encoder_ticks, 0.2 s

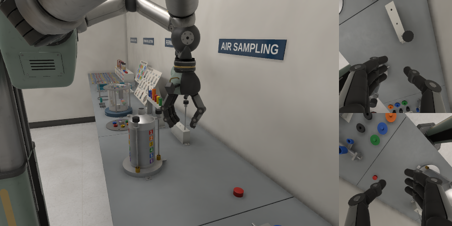R joints 120 55 -120 131 -76 9 28, 410 -262 296, 1 0 -100, -70 71 -1, 42, tips 0 -31 145, 23 29 147, 0 29 147, -23 28 146. L joints 114 17 -125 93 -62 22 -46, 560 107 272, -1 1 -100, 87 -49 -1, 36, tips 0 28 145, 23 -26 146, 0 -26 147, -23 -27 146. Torso joints 855. Base. Camera 152 -817 527, 34 88 -32, 93 -36 2
3418,2671,688,3539,1186,2156,2371,42,0,-31,145,23,29,147,0,29,147,-23,28,146,3347,2244,625,3105,1345,2298,1529,36,0,28,145,23,-26,146,0,-26,147,-23,-27,146,855,0,0,2048

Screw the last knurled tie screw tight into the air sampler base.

3418,2671,687,3538,1186,2156,2371,42,0,-31,145,23,29,147,0,29,147,-23,29,146,3312,2259,653,3038,1299,2288,1737,37,0,28,144,23,-26,146,0,-26,146,-23,-27,146,855,0,0,2048
